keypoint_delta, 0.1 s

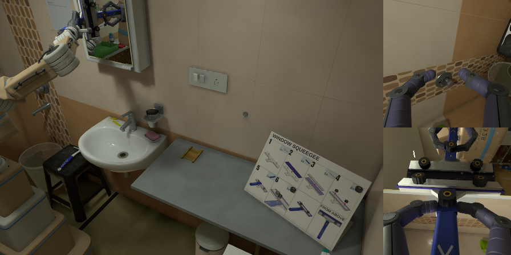R -548 389 1470, -5 -6 100, -1 100 6, 23, tips 0 -20 130, 0 20 131. L -1002 794 1587, 29 53 80, -10 85 -52, 35, tips 0 26 146, 0 -26 147. Base. Camera 1076, 0 57 82, 100 1 0

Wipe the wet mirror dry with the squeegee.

R543499479504515501505485499t500520487i500469480 L501500500500496502499504498t500500500i500500500 B500500500
